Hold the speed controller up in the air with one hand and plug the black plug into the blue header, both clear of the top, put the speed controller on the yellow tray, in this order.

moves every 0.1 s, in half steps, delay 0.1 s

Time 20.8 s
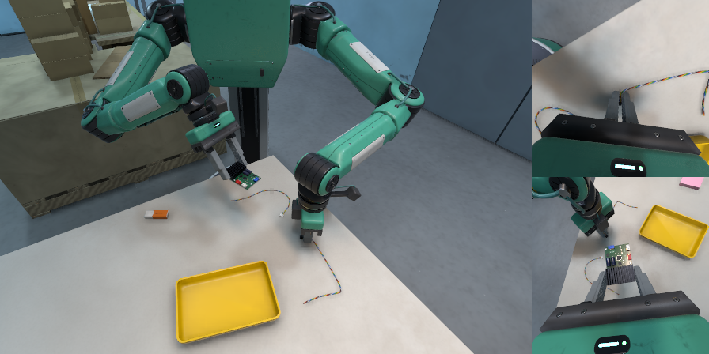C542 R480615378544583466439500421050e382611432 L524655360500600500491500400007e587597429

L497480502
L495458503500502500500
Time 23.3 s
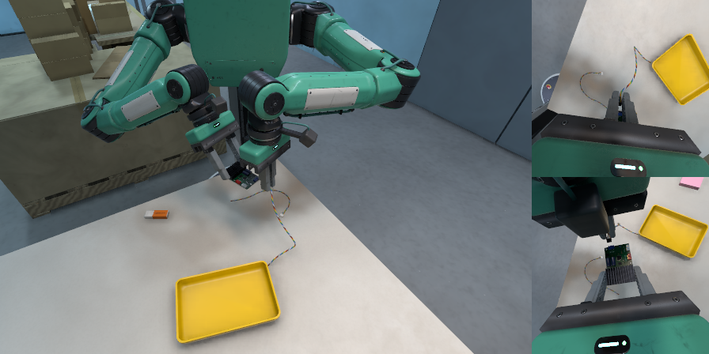C542 R480615378544583466439500421050e382611432 L498615367504600497439500421007e573577418

hold
hold
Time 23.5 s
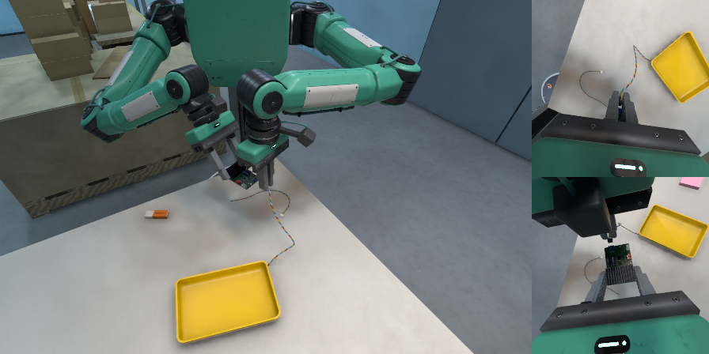C542 R480615378544583466439500421050e382611432 L497615367504600497438500421007e573575418

hold
hold
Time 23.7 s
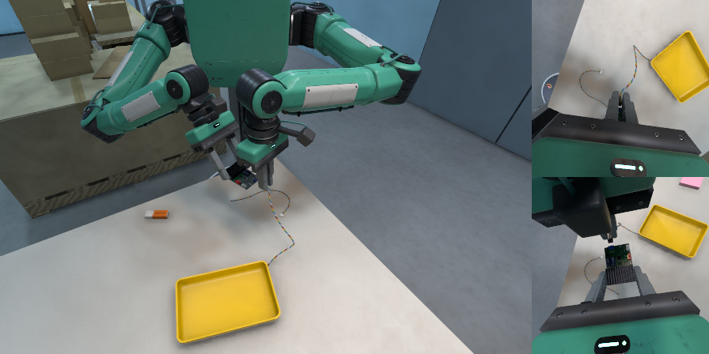C542 R480615378544583467439500421050e382612432 L497614367503600497438500422007e573574418

L496498505499502498500
L494498506
L493496507
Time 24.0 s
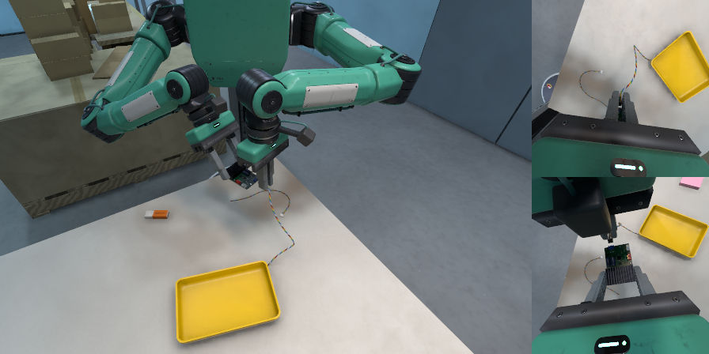C542 R480615378544583466439500421050e382612432 L497615367504600497438500422007e573574418

L493496507
L493498507
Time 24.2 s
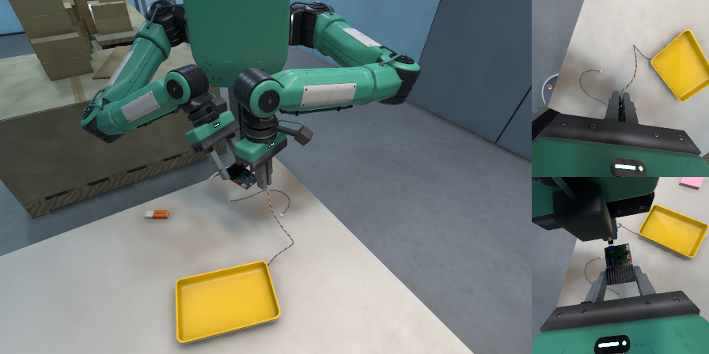C542 R480615378544583466439500421050e382612432 L496614367504600497437500422007e572574418

L491498508
L489498512
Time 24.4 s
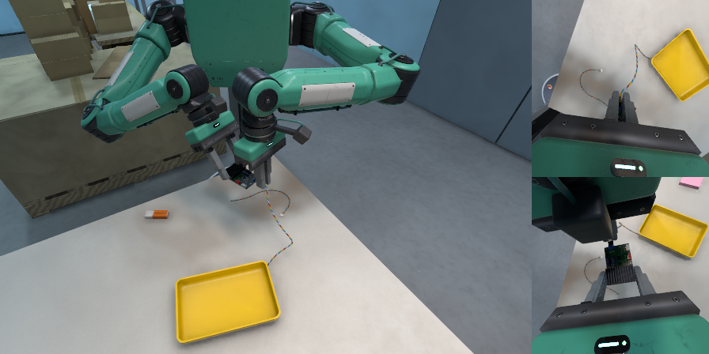C542 R480615378544584467439500421050e382612432 L496614368505600497437500422008e572574417

L487498513500502500500
L485498514
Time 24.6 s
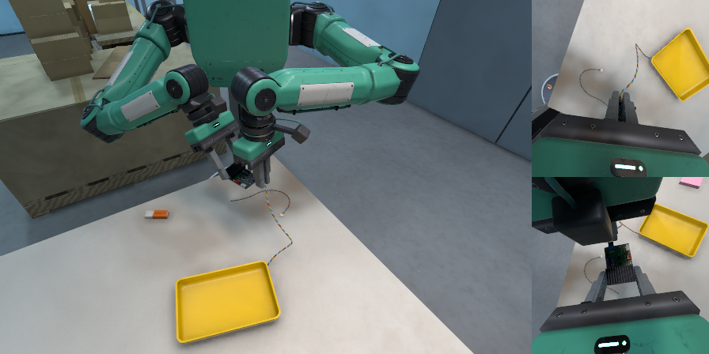C542 R480615379543584467439500421050e381612432 L495614368505600496438500422007e572574417

L481496514
L479496515
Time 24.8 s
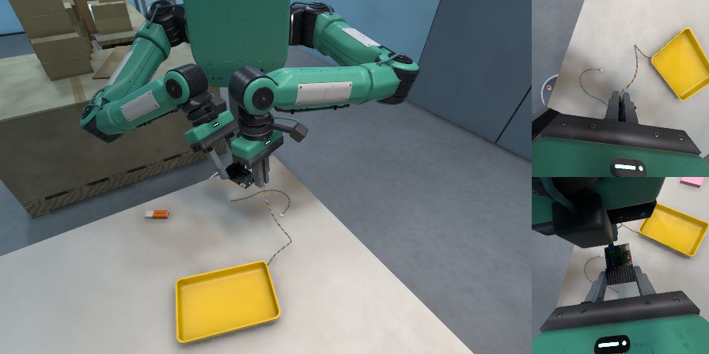C542 R479615379543584468440500420050e381611432 L495614369506600495437500422008e571574417

L478496518
L480498517
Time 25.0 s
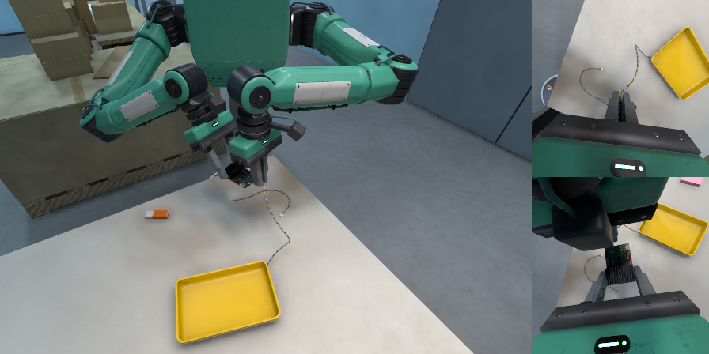C542 R479615379543584468440500420050e381611432 L494614369506600495437500422008e571573417

hold
L484498512503502505500
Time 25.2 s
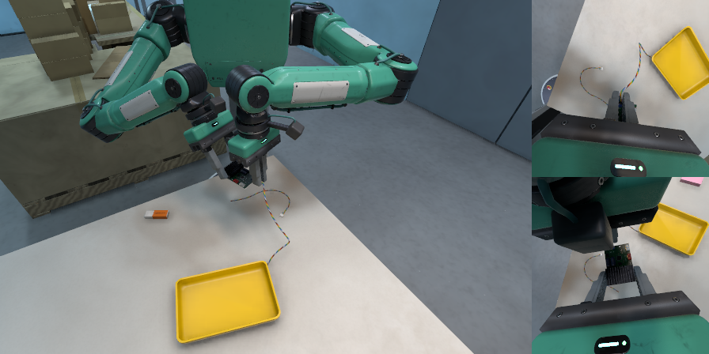C542 R479615379543585468440500420050e381611432 L494614370507600495438500422008e570573417

hold
hold
hold
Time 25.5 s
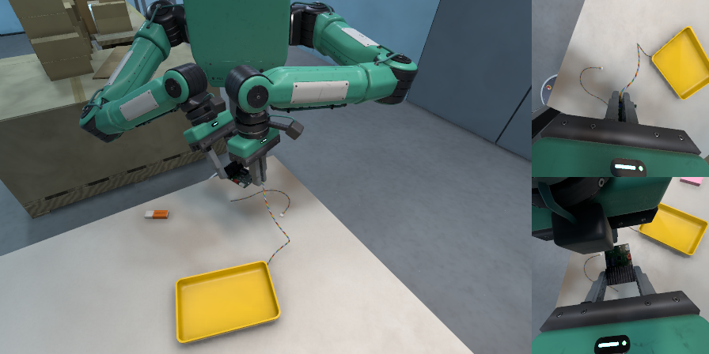C542 R479615379543585468440500420050e381611432 L493614370507600495438500422008e570573417

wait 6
L489498509
L496498505
L500498500
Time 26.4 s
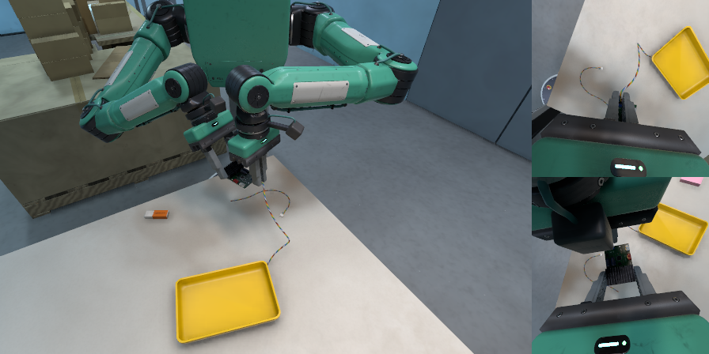C542 R479615379543584468440500420050e381611432 L494614370506600495438500422008e570573417

L503500498
L507500496
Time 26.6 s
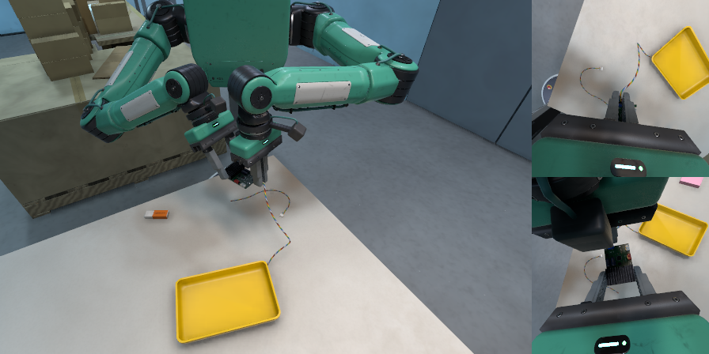C542 R479615379543584467439500421050e381611432 L494614369505600496437500422008e571574417

L510500494
hold
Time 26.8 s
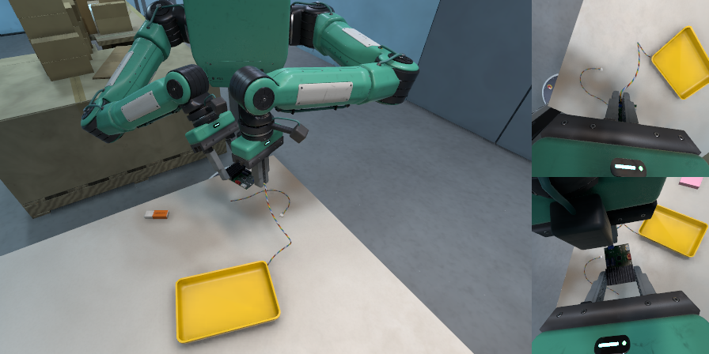C542 R480615378544584466439500421050e382612432 L495614368505600497437500422008e571574417

hold
L501498502
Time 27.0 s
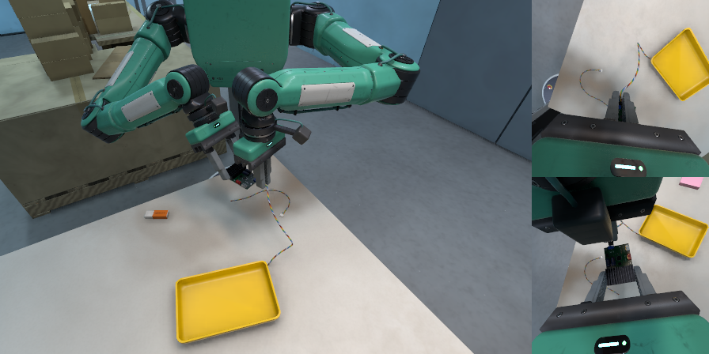C542 R480615378544583466439500421050e382612432 L496614368504600496437500422008e572574417

hold
hold
L504498500
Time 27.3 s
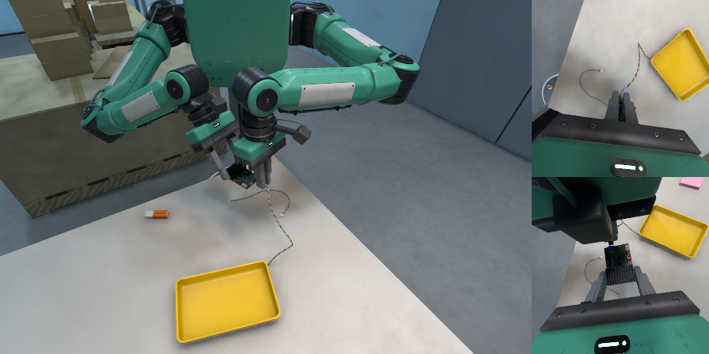C542 R480615378544583466439500421050e382612432 L496614368505600496437500422008e572574417

L510498496
L508498497
